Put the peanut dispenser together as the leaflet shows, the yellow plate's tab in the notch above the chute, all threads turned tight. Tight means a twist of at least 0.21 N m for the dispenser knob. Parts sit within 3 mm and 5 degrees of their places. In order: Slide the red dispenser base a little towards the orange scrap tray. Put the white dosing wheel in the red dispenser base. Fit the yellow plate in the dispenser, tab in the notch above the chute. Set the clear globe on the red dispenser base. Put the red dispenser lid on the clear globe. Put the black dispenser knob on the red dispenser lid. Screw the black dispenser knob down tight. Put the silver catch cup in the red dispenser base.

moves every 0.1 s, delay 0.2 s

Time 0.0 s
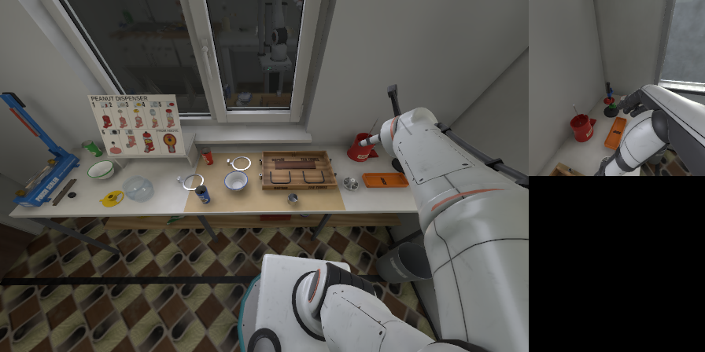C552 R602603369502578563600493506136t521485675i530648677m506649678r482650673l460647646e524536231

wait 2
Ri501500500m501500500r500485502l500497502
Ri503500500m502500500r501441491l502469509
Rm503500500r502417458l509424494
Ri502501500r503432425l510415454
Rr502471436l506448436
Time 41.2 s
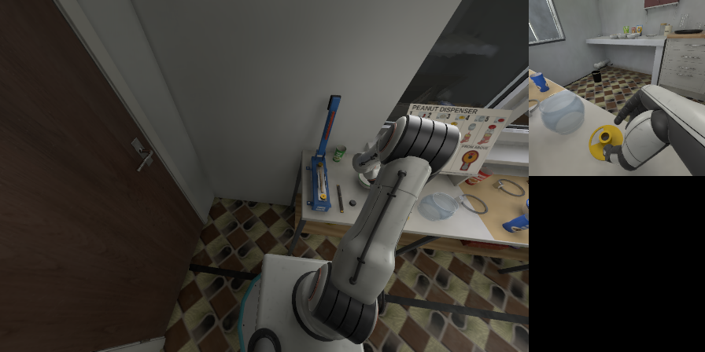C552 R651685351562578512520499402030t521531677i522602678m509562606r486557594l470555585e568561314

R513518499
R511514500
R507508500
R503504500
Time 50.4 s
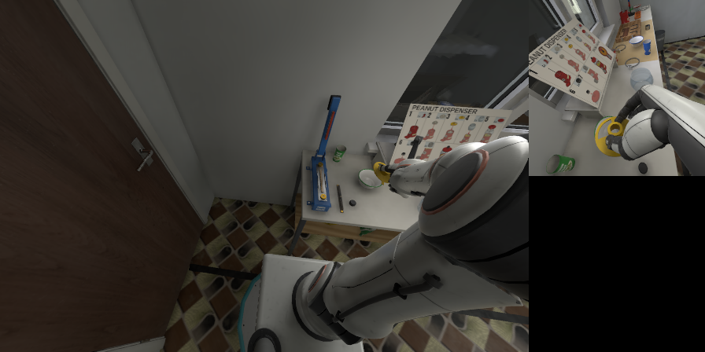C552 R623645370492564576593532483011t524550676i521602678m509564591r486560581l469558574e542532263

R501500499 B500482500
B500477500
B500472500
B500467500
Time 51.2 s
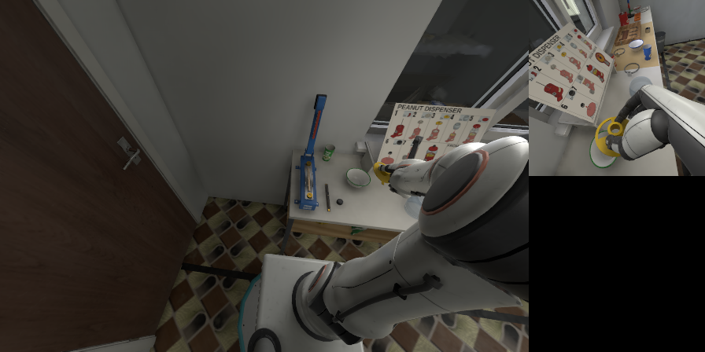C552 R624645370492564576593531483011t524550676i521602678m509564591r486560581l469558574e542532263

B500443499
B500439499
B500436500
Rt499505499i501494499 B500434500
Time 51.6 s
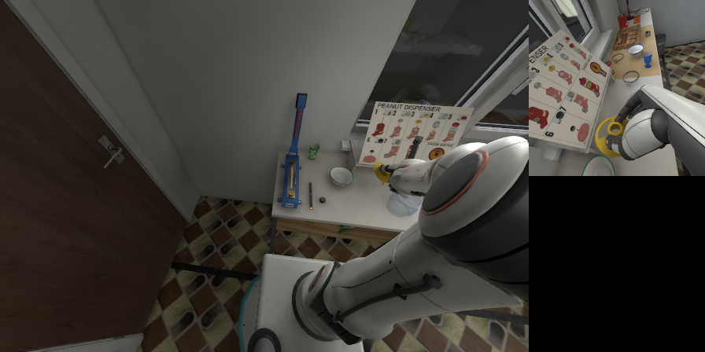C552 R624645370492564576593531483011t524550676i521602678m509564591r486560581l469558574e542532263

B499432499
B499429499
B500429500
B500427500
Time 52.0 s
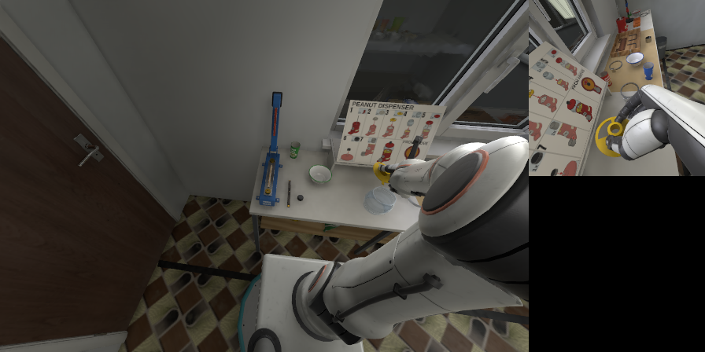C552 R624645370492564576593531483012t523550677i521602678m509564591r486560581l469558574e542532263

B500427499
B499427499
B499426499
B499426499
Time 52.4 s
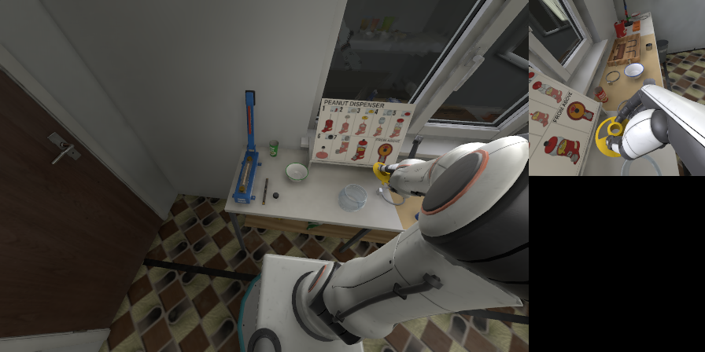C552 R623645370492564576593532484012t523550677i521602678m509564591r486560581l469558574e542532263

B500427500
B500430500
B500433499
B500436499
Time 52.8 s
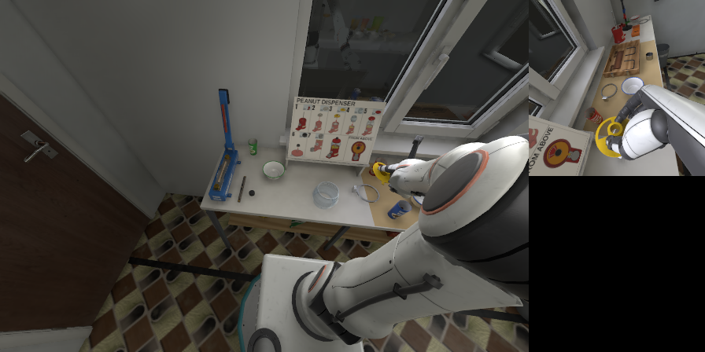C552 R623645370492564576593532483012t523550677i521602678m509564591r486560581l469558574e546532262

B500438500
B499441500
B499446499
B500449499
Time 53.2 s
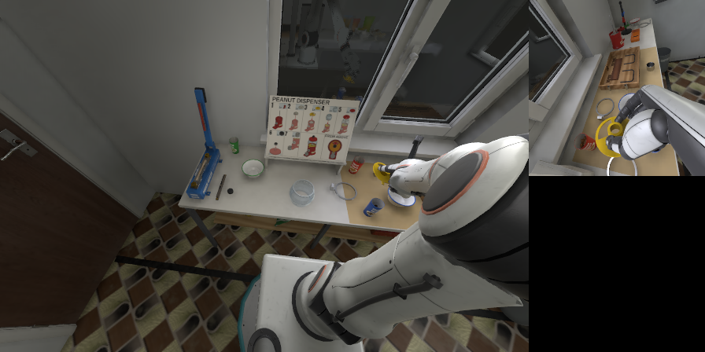C552 R623645370492564576593532484012t523550677i521602678m509564591r486560581l469558574e542532263

B500454500
B500460500
B500465500
B500469500
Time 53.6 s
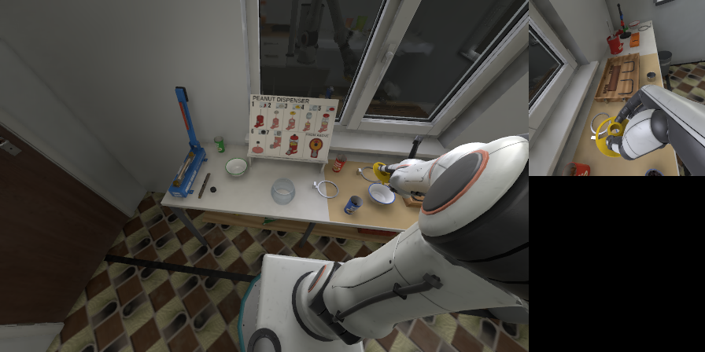C552 R623645370492564576593532484012t523550677i521602678m509564591r486560581l469558574e542532263

B500475500
B500481499
B500486499
B500492500
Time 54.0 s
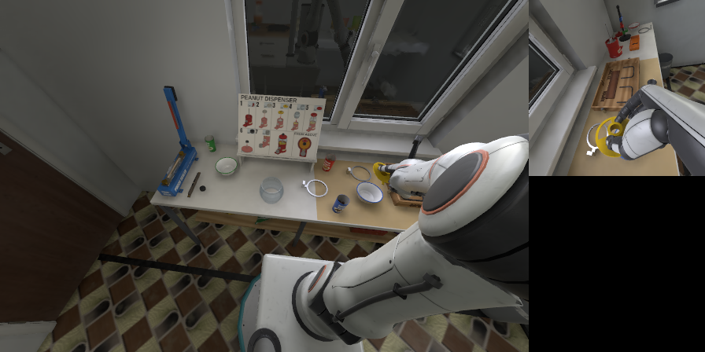C552 R623645370492564576593532484012t523550677i521602678m509564591r486560581l469558574e541532263

B500497500
Rt501506498 B500496500
B500491500
B500485500
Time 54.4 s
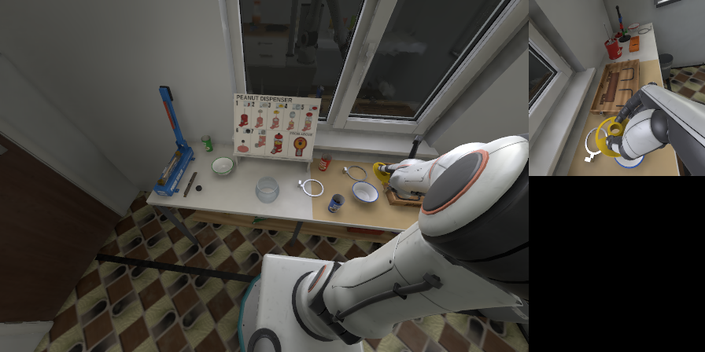C552 R623645370492564576593532484012t523550677i521602678m509564591r486560581l469558574e542532263

B500479500
B500474500
B500469500
B500464500
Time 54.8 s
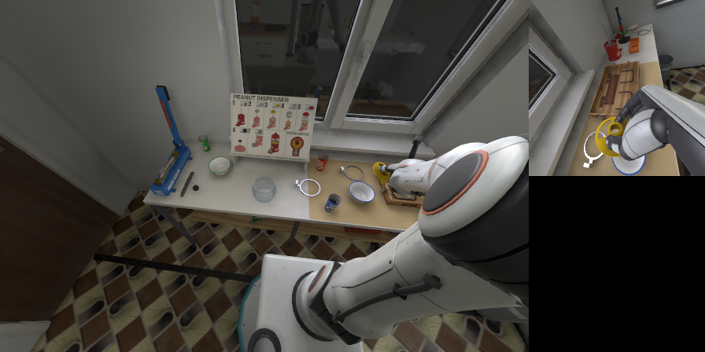C552 R624645370492564576593531483012t523550676i521602678m509564591r486560581l469558574e542532263

B500458500
B500454500
B500451500
B501447499
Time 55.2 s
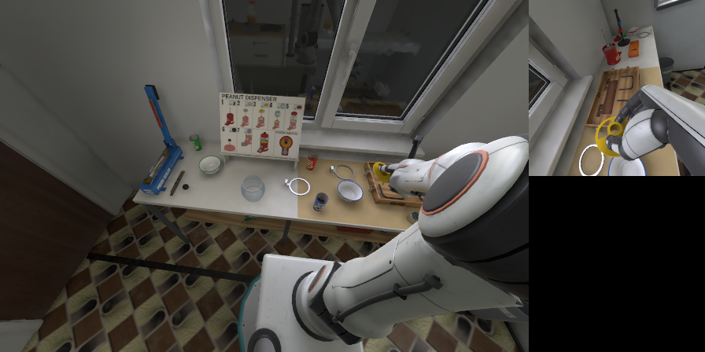C552 R624645370492564576593531483012t523550676i521602678m509564591r486560581l469558574e545532262

B501444499
B500439500
B500435500
B500434499
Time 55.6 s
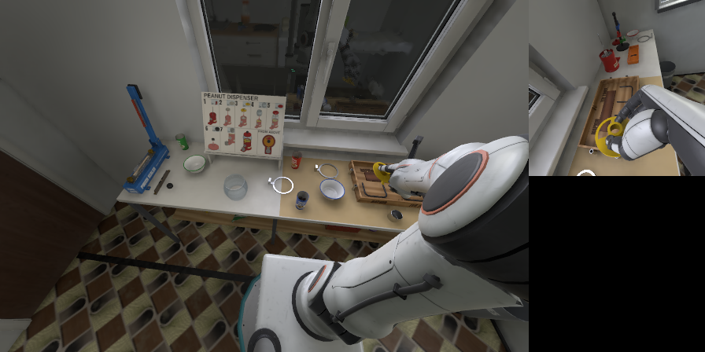C552 R623645370492564576593531483012t523550676i521602678m509564591r486560581l469558574e542532263

B501431499
B501430500
B501428500
B500427500
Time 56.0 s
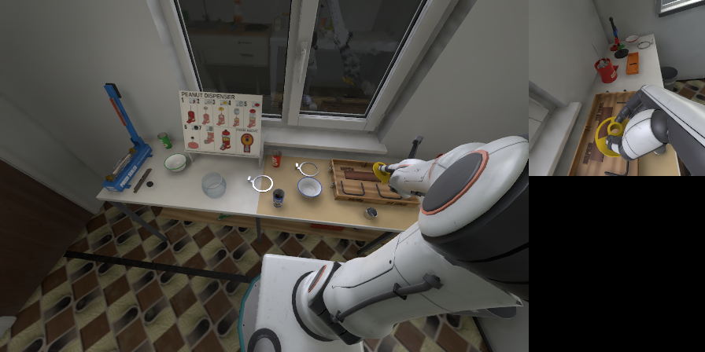C552 R623645370492564576593531483012t523550676i521602678m509564591r486560581l469558574e542532263

B500426499
B500427499
B501426500
B501427500
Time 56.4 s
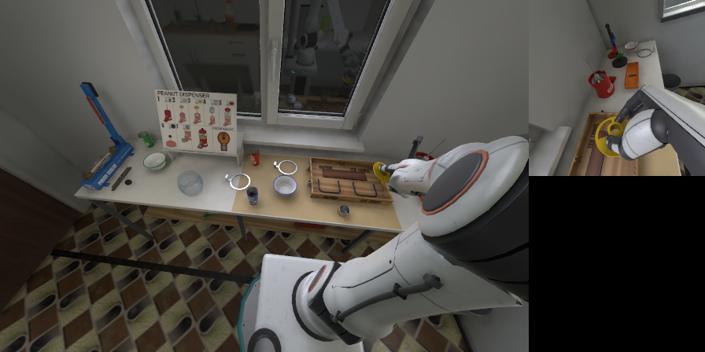C552 R623645370492564576593532483012t523550676i521602678m509564591r486560581l469558574e542532263

B500428499
B500430499
B500431500
B501434500
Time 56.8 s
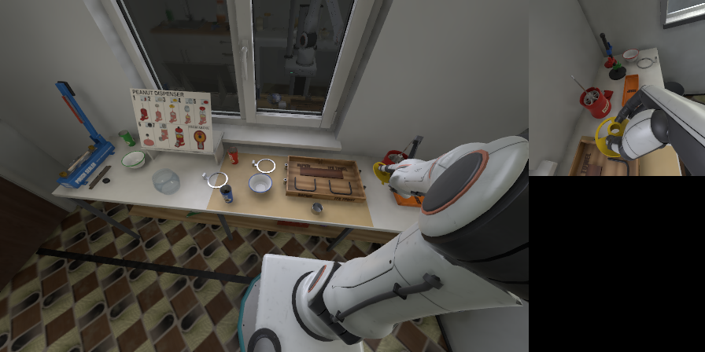C552 R623645370492564576593532484012t523550676i521602678m509564591r486560581l469558574e542532263

B501436500
B501438500
B500443499
B500445499
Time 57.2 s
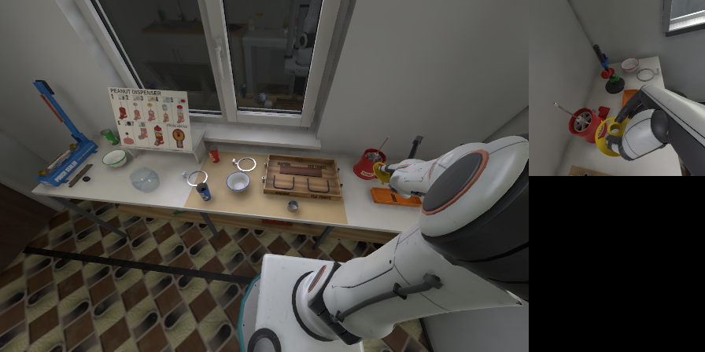C552 R623645370492564576593532484012t523550676i521602678m509564591r486560581l469558574e542532263

B500450500
B500455500
B500459500
B501463500
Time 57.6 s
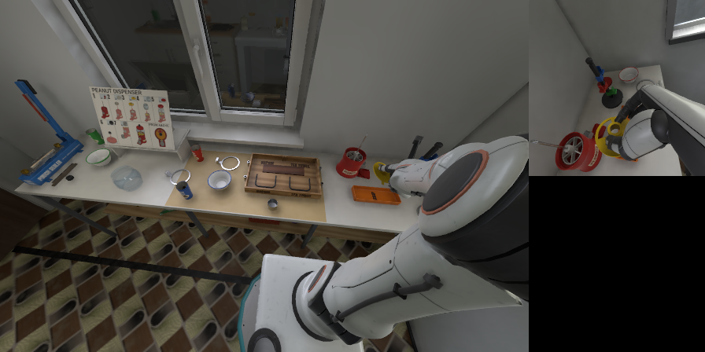C552 R623645370492564576593532484012t523550676i521602678m509564591r486560581l469558574e544532263

B501468500
B500474499
B500479500
B500484500
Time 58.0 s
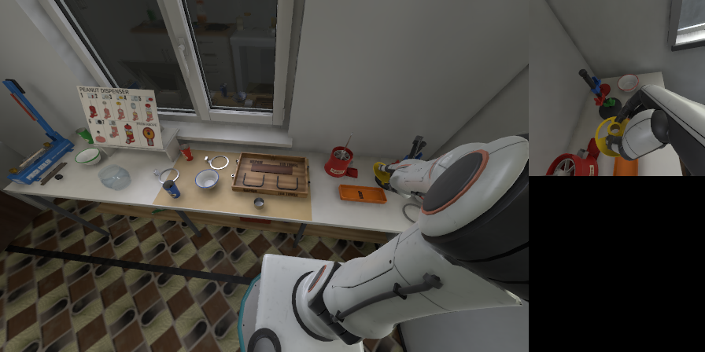C552 R623645370492564576593532484012t523550676i521602678m509564591r486560581l469558574e543532263

B500490500
B500496500
hold
hold
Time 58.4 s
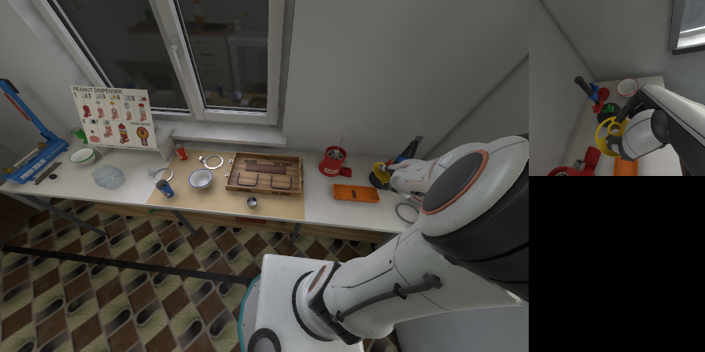C552 R623645370492564576593532484012t523550676i521602678m509564591r486560581l469558574e542532263

hold
hold
R496504503499498500500
R490511507497495499500
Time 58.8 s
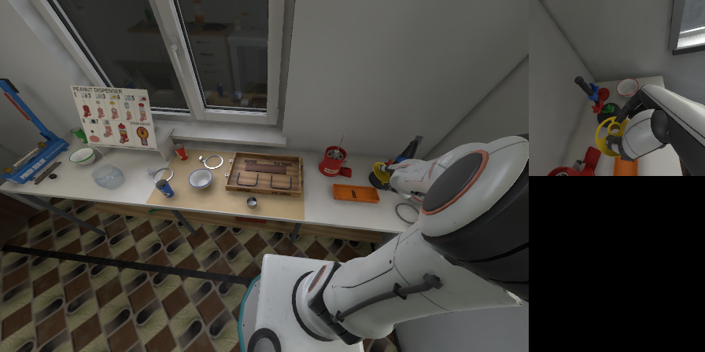C552 R623645370492564576593532483012t523550676i521602678m509564591r486560581l469558574e542532263

R484519511494491499500
R479524514492488498500
R477528514491487497500
R478528511491486497500t499507498i501493499
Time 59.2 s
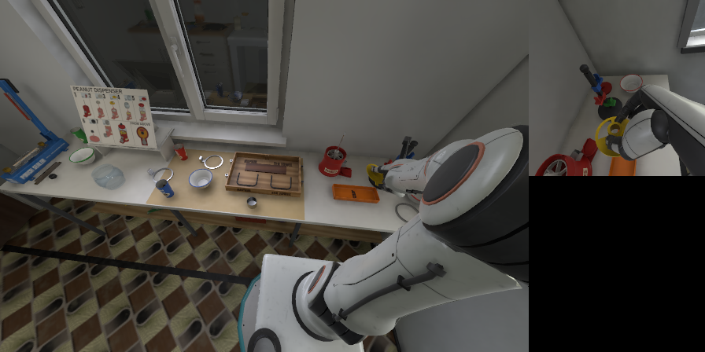C552 R618651373485569571595530491012t523550676i521602678m509564591r486560581l469558574e544532266

R480528505491485497500t499509498i501492499m500500499r500501499l500501499
R483527499491485496500t500510497i502490498
R486525493490486495500t501511497i502489498
R490523486490487495500t501512497i502487498m500500499r499500499
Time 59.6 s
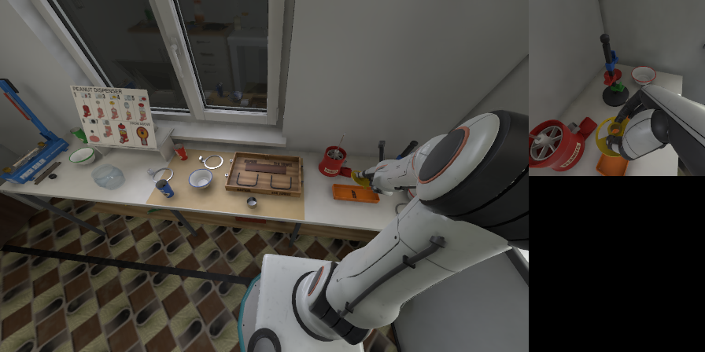C552 R608665376475579556597525508011t523550676i521602678m509564590r486561581l469559573e549534274

R493521478490487495500t501513496
R497518472491486496500
R501513466492486497500
R507507462493486498500
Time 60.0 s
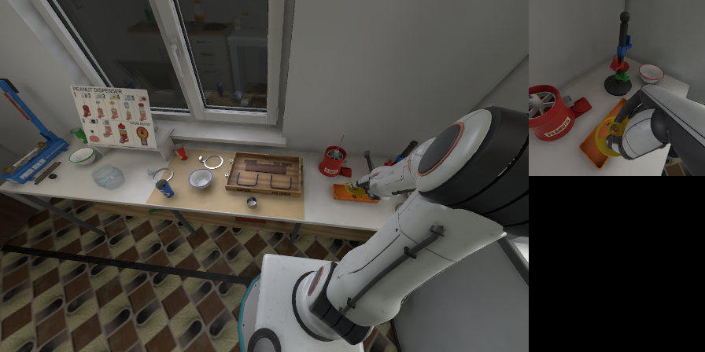C552 R604676368472588538595520524010t523551677i522602678m509564589r485561580l468559573e551535277

R517495468497486498500
R525485478500486497500
R526478495503487497500
R522473511505487499500
